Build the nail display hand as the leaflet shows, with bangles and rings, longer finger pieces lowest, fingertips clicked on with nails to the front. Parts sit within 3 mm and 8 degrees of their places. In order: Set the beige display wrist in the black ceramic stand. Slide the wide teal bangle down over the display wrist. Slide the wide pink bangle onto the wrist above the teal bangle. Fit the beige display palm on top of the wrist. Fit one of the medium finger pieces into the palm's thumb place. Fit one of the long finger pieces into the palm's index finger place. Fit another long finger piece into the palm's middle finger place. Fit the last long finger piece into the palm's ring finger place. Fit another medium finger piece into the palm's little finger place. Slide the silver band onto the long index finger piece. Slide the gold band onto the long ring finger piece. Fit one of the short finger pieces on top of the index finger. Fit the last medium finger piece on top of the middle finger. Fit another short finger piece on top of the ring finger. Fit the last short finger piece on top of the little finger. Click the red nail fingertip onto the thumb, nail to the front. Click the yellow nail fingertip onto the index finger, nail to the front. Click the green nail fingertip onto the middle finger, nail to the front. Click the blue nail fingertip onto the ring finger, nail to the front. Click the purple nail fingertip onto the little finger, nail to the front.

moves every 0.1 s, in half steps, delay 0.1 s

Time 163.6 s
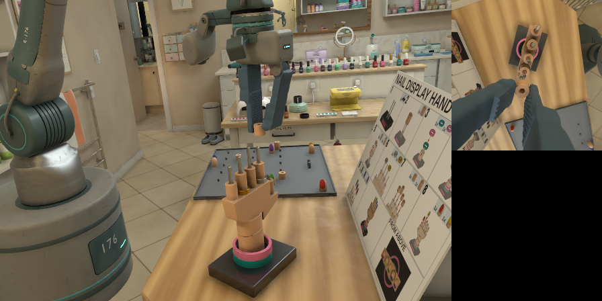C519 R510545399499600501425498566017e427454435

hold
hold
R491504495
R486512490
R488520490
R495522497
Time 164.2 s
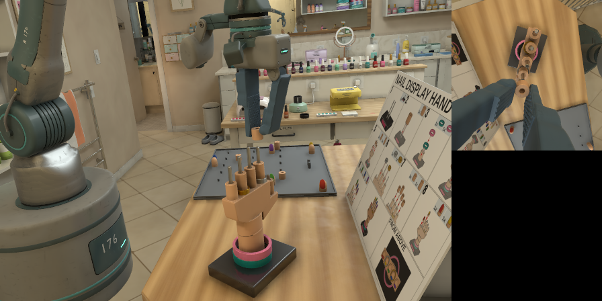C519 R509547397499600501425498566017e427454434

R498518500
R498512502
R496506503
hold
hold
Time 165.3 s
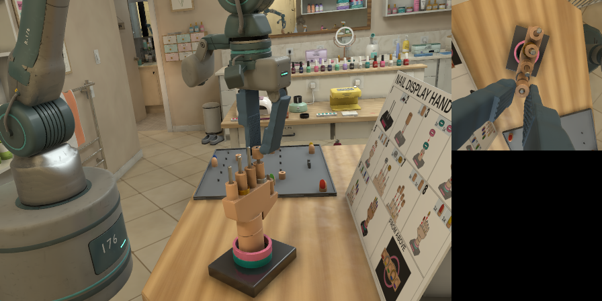C519 R509555397499600501425498566017e429455433

R498506500500500500510
R498500500500500500507
hold
hold
R498498502
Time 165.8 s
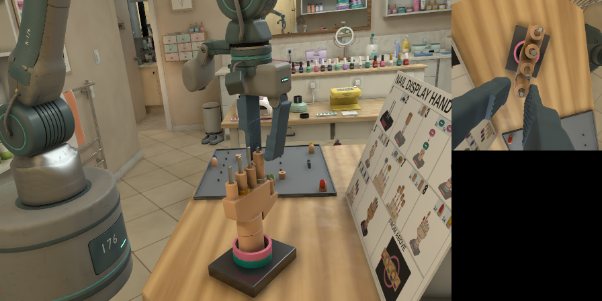C519 R509557397499600501425498566024e430456433

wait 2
R496494503
R495486505
R497462505
R500442512
R506456546
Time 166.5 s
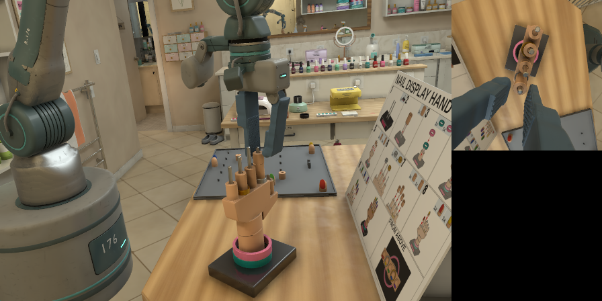C519 R508554397499600501425498566024e429455433

R512490587500500500504
R516520611
R516528613
R516532611500500500500
R515534609
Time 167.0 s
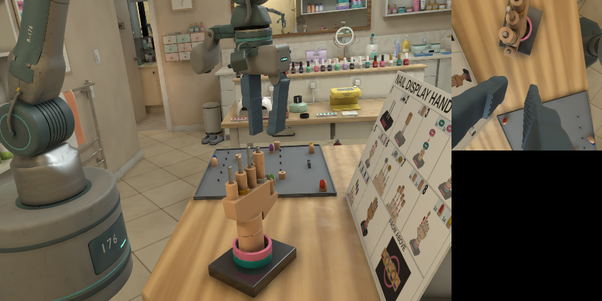C519 R512552417499600501425499566028e427453441

R515536609
R515536609
R515534609
R515536609
R515536607502500498500
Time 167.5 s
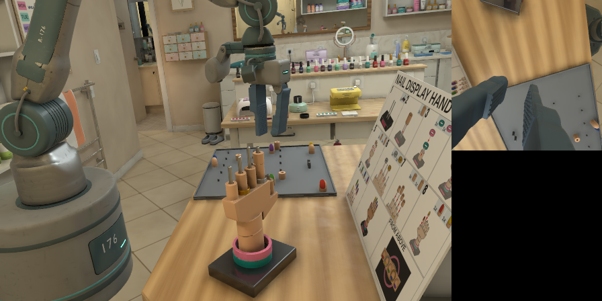C519 R516562445499600500425499566028e432455450

R517534607
R515534607
R515534607
R515534607
R517534609
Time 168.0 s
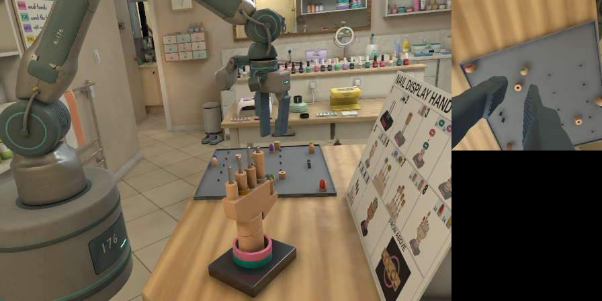C519 R521571472499600500425499566028e439459461

R517532609
R517532607
R515530607
R515530607500500498500
R515528609
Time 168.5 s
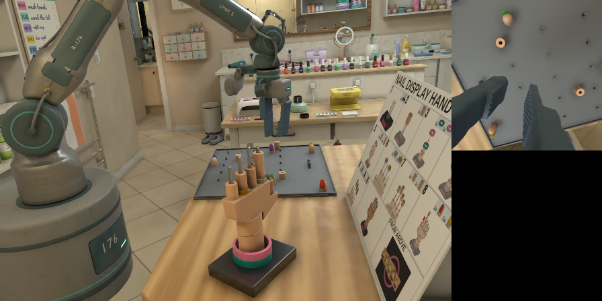C519 R525580500499600500425499566028e448467474

R517526609
R517524609
R517522605
R513518593
R510512573
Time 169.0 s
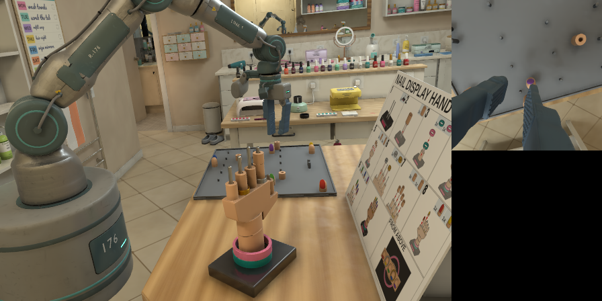C519 R530587528499600499425500566028e455480489

R506504540
hold
R498496498
hold
hold
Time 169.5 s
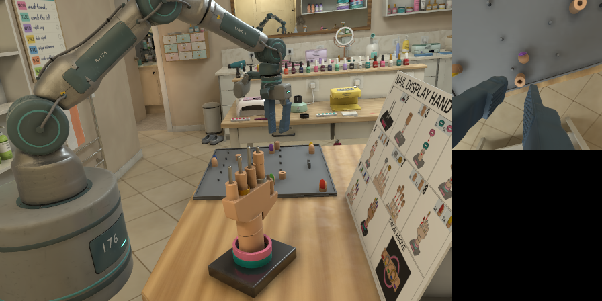C519 R531589538500600499425500566028e457485495

hold
R497498496
R497498494
hold
hold
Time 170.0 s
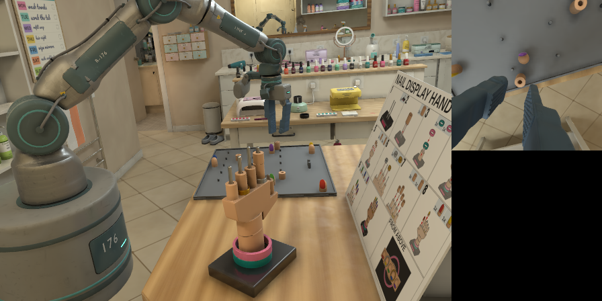C519 R531589538500600500425500566028e457485494

hold
R495518497
R495540497
R495552497
R498544498
R497528496
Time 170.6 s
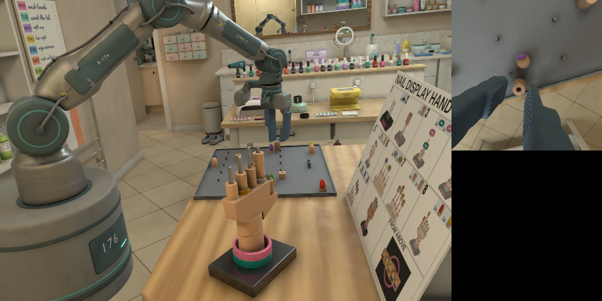C519 R531597538500600500425500566028e458488495

R499512494
R501500496
hold
hold
R496498499500500500472
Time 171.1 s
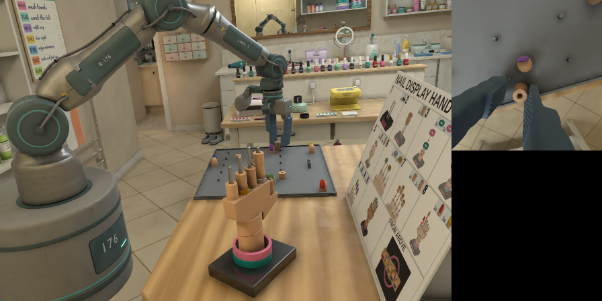C519 R532600537500600500425500566028e460490496

hold
R498496498
hold
hold
hold
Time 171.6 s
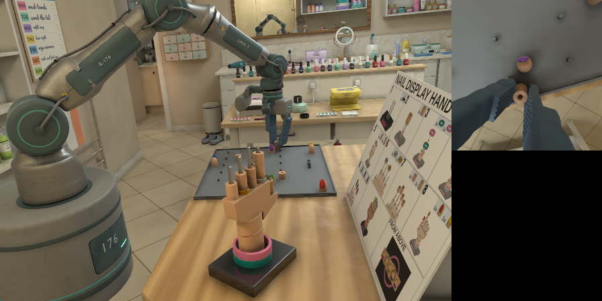C519 R532600537500600500425500566017e460490496

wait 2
R495468493
R494438483
R490416457
R487420433
R482426416
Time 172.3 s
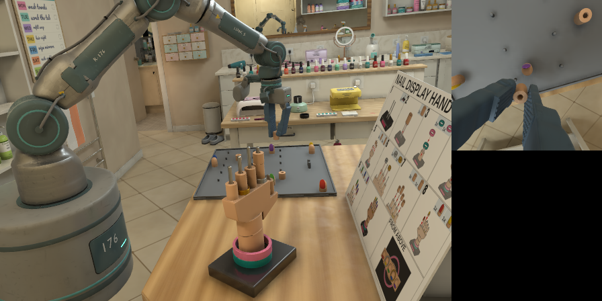C519 R531589532500600500425500566017e456483492

R481434406
R480442402
R480446400
R478450398
R477450396
